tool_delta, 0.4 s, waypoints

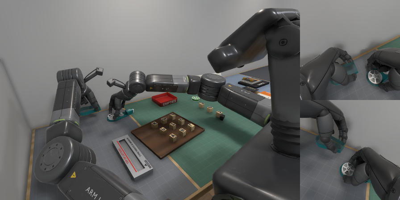R -185 393 656, -33 92 -20, -52 0 85, 28, tips 15 17 124, 15 76 126, 6 44 74, -10 40 66, -22 39 60. L -261 354 662, 28 95 15, 47 1 -88, 35, tips 15 -22 124, 23 -71 125, 6 -74 125, -10 -43 56, -22 -41 51. Base. Camera 418, -1 44 90, 100 2 0

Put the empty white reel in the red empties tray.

R499500503501501499479t501514497i502486497m500500497r500500498l501500498 L499500500500500500485t502470490i499513497m500516495r500500500l500500500 B501500500
